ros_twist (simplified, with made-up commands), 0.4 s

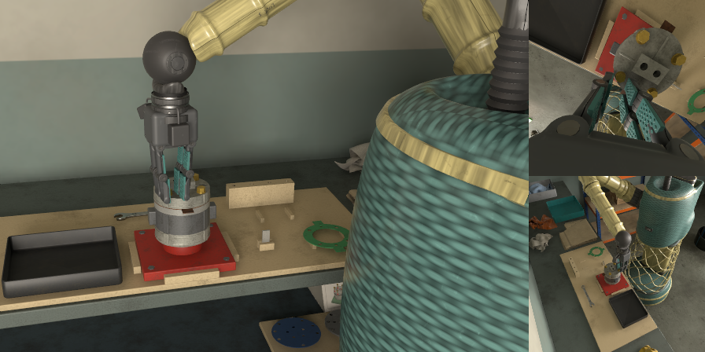R 606 43 179, -1 1 -100, -29 -96 -1, 22. Base. Camera -247 658 642, 66 -65 -38, -69 -72 3

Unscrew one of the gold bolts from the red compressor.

twist: {linear: {x: 0.032, y: 0.035, z: -0.002}, angular: {x: 0.01, y: 0.01, z: -2.17}}
gripper: {position: 0.027}
cmd_vel: {linear: {x: 0.000, y: 0.000}, angular: {z: 0.000}}
